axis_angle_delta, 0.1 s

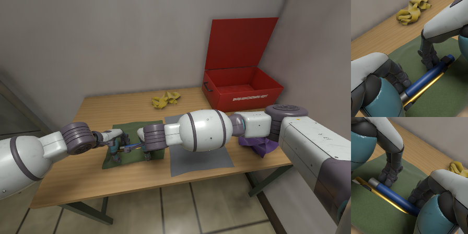R 601 54 828, -1 12 -99, 99 15 1, 91, tips 21 1 153, 30 113 155, 6 112 154. L 607 164 833, -13 -11 -99, -96 25 10, 84, tips 21 -6 153, 30 -110 154, 6 -110 155. Base. Head -12 45. Camera 206 -17 1421, 69 -15 -71, -21 -98 0

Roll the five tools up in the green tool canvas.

right position: -0.4 0.0 -0.3; rotation: -0.01 -1.00 0.00 2.0; gripper: 9.8; thumb: 0.1 -0.3 0.0; index: 0.0 0.5 0.0; middle: 0.0 0.6 0.0
left position: -0.3 0.0 -0.5; rotation: -0.11 -0.99 0.01 4.2; gripper: 10.2; thumb: 0.0 1.0 0.0; index: 0.0 -1.1 0.0; middle: 0.0 -1.0 0.0
base: 0.0 0.0 0.0
